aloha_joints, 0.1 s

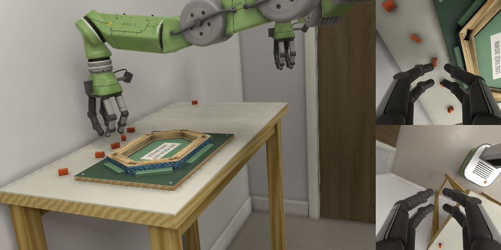R joints 55 -29 87 51 127 139 -46, 302 -510 111, 0 0 -100, -47 88 0, 17, tips 18 -17 147, 18 16 147, -18 16 146, -18 -17 147. L joints -3 13 52 32 42 -121 24, 592 171 55, -2 0 -100, -94 35 2, 18, tips 18 18 145, 18 -16 145, -18 -16 145, -18 16 145. Torso joints 781. Base. Camera -62 1024 326, 44 -86 -25, -90 -43 -9
[-0.052, 0.230, 0.905, 0.565, 0.727, -2.120, 0.421, 0.15, 0.018, 0.018, 0.145, 0.018, -0.016, 0.145, -0.018, -0.016, 0.145, -0.018, 0.016, 0.145, 0.958, -0.509, 1.517, 0.885, 2.215, 2.424, -0.805, 0.13, 0.018, -0.017, 0.147, 0.018, 0.016, 0.147, -0.018, 0.016, 0.146, -0.018, -0.017, 0.147, 0.781, 0.000, 0.000, 0.000]

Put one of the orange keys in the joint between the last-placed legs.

[-0.049, 0.267, 0.860, 0.566, 0.712, -2.084, 0.336, 0.01, 0.018, 0.006, 0.141, 0.018, 0.001, 0.139, -0.018, 0.001, 0.139, -0.018, 0.000, 0.139, 0.962, -0.513, 1.520, 0.886, 2.215, 2.425, -0.808, 0.13, 0.018, -0.017, 0.147, 0.018, 0.016, 0.147, -0.018, 0.017, 0.147, -0.018, -0.017, 0.147, 0.781, 0.000, 0.000, 0.000]
